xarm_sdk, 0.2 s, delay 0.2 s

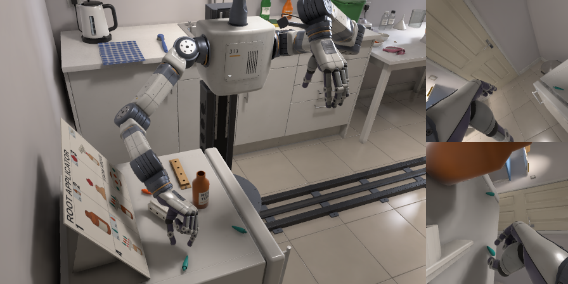R 714 -427 891, 56 -24 -79, 46 88 6, 17, tips 15 24 124, 16 69 126, 6 43 75, -10 40 66, -21 40 60. L 625 -17 1226, 0 0 -100, -100 0 0, 96, tips 15 12 123, 21 -106 124, 4 -106 125, -13 -107 122, -28 -104 102. Base. Camera 1301 -580 1638, -76 30 -57, 35 94 3
right.set_servo_cartesian([714.3, -427.1, 890.6, 175.6, 37.6, 149.8])
right.set_gripper_position(149)
right.move_thumb(15.1, 24.4, 124.2)
right.move_index(15.6, 69.1, 125.5)
right.move_middle(6.3, 43.4, 74.5)
right.move_ring(-9.7, 40.4, 66.2)
right.move_little(-20.9, 39.5, 60.0)
left.set_servo_cartesian([625.1, -17.0, 1226.3, 180.0, 0.1, -89.9])
left.set_gripper_position(850)
left.move_thumb(15.1, 12.0, 123.1)
left.move_index(21.1, -105.7, 124.2)
left.move_middle(4.0, -106.2, 125.3)
left.move_ring(-12.5, -106.9, 121.5)
left.move_little(-28.1, -104.4, 102.2)
base.move(0.0, 0.0, 0.0)

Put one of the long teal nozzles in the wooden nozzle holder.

right.set_servo_cartesian([760.6, -430.2, 870.3, 180.0, 38.0, 152.3])
right.set_gripper_position(146)
right.move_thumb(15.2, 24.7, 124.6)
right.move_index(15.5, 69.3, 125.6)
right.move_middle(6.3, 43.4, 74.6)
right.move_ring(-9.8, 40.4, 65.3)
right.move_little(-20.6, 39.5, 60.1)
left.set_servo_cartesian([624.9, -17.0, 1226.3, 180.0, 0.0, -89.9])
